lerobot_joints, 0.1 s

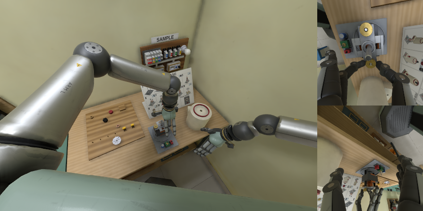R joints 93 70 -125 126 -37 -4 -29, 400 -207 947, 11 46 -88, -97 25 1, 126, tips 0 -76 145, 23 74 147, 0 74 147, -23 74 146. L joints 97 5 -118 91 -62 7 14, 495 -5 959, 0 0 -100, 95 31 0, 23, tips 0 22 145, 23 -87 142, 0 -18 146, -23 -88 141. Torso joints 850. Base. Head 7 51. Camera 131 6 1571, 62 7 -78, 11 -99 0
{"right_j1.pos": 92.8, "right_j2.pos": 69.6, "right_j3.pos": -124.7, "right_j4.pos": 125.6, "right_j5.pos": -36.8, "right_j6.pos": -4.3, "right_j7.pos": -28.8, "right_grip.pos": 100, "right_thumb_x.pos": 0.0, "right_thumb_y.pos": -75.5, "right_thumb_z.pos": 144.7, "right_index_x.pos": 23.0, "right_index_y.pos": 73.9, "right_index_z.pos": 146.6, "right_middle_x.pos": 0.0, "right_middle_y.pos": 73.7, "right_middle_z.pos": 146.6, "right_ring_x.pos": -23.0, "right_ring_y.pos": 74.1, "right_ring_z.pos": 146.3, "left_j1.pos": 97.4, "left_j2.pos": 5.4, "left_j3.pos": -118.1, "left_j4.pos": 91.4, "left_j5.pos": -62.5, "left_j6.pos": 6.6, "left_j7.pos": 14.2, "left_grip.pos": 18, "left_thumb_x.pos": 0.0, "left_thumb_y.pos": 22.3, "left_thumb_z.pos": 145.0, "left_index_x.pos": 23.0, "left_index_y.pos": -86.6, "left_index_z.pos": 141.6, "left_middle_x.pos": 0.0, "left_middle_y.pos": -18.4, "left_middle_z.pos": 146.2, "left_ring_x.pos": -23.0, "left_ring_y.pos": -88.3, "left_ring_z.pos": 140.5, "t1.pos": 850.4, "forward.pos": 0.0, "left.pos": 0.0, "turn_left.pos": 0.0, "pan.pos": 6.6, "tilt.pos": 51.0}

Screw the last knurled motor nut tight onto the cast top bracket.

{"right_j1.pos": 92.8, "right_j2.pos": 69.5, "right_j3.pos": -124.7, "right_j4.pos": 125.6, "right_j5.pos": -36.7, "right_j6.pos": -4.3, "right_j7.pos": -28.8, "right_grip.pos": 100, "right_thumb_x.pos": 0.0, "right_thumb_y.pos": -75.9, "right_thumb_z.pos": 144.5, "right_index_x.pos": 23.0, "right_index_y.pos": 74.4, "right_index_z.pos": 146.7, "right_middle_x.pos": 0.0, "right_middle_y.pos": 74.5, "right_middle_z.pos": 146.3, "right_ring_x.pos": -23.0, "right_ring_y.pos": 73.6, "right_ring_z.pos": 146.2, "left_j1.pos": 94.0, "left_j2.pos": 6.8, "left_j3.pos": -113.4, "left_j4.pos": 90.4, "left_j5.pos": -67.1, "left_j6.pos": 3.7, "left_j7.pos": 37.8, "left_grip.pos": 19, "left_thumb_x.pos": 0.0, "left_thumb_y.pos": 22.6, "left_thumb_z.pos": 144.9, "left_index_x.pos": 23.0, "left_index_y.pos": -88.6, "left_index_z.pos": 140.9, "left_middle_x.pos": 0.0, "left_middle_y.pos": -18.9, "left_middle_z.pos": 145.9, "left_ring_x.pos": -23.0, "left_ring_y.pos": -88.1, "left_ring_z.pos": 140.6, "t1.pos": 850.5, "forward.pos": 0.0, "left.pos": 0.0, "turn_left.pos": 0.0, "pan.pos": 6.6, "tilt.pos": 51.0}
